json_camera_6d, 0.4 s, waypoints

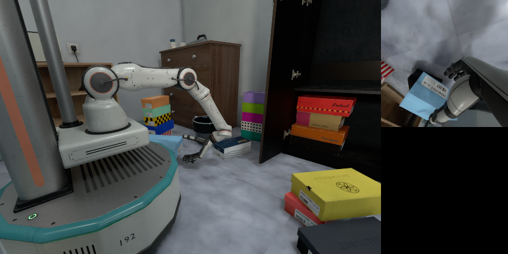R -32 137 1153, -97 -4 25, 4 95 31, 128, tips 21 -8 176, 30 141 178, 6 141 178, -18 141 172, -38 136 151. Base. Camera 614, -4 -95 -31
{"arm": {"position": [-0.032, 0.137, 1.153], "rotation": [0.253, -0.309, 0.917, 0.041, 0.950, 0.309], "gripper": 0.128, "thumb": [0.021, -0.008, 0.176], "index": [0.030, 0.141, 0.178], "middle": [0.006, 0.141, 0.178], "ring": [-0.018, 0.141, 0.172], "little": [-0.038, 0.136, 0.151]}, "base": [0.000, 0.000, 0.000]}

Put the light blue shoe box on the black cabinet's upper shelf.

{"arm": {"position": [-0.122, 0.133, 1.178], "rotation": [0.244, -0.308, 0.919, 0.040, 0.951, 0.308], "gripper": 0.128, "thumb": [0.021, -0.008, 0.176], "index": [0.030, 0.140, 0.178], "middle": [0.006, 0.141, 0.178], "ring": [-0.018, 0.141, 0.172], "little": [-0.040, 0.141, 0.149]}, "base": [0.000, 0.000, 0.000]}
